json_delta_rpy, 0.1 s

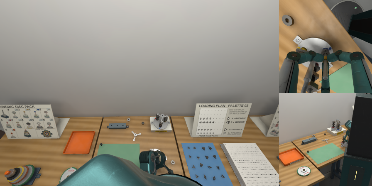R 256 101 899, 0 -1 -100, -92 40 0, 9, tips 0 -13 136, 11 6 136, -11 6 136. Base. Head 50 46. Camera 82 61 1729, 45 53 -72, 76 -65 0

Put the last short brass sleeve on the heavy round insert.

{"arm": {"position": {"x": 0.0, "y": 0.0, "z": -3.7}, "grip": 0.00}}
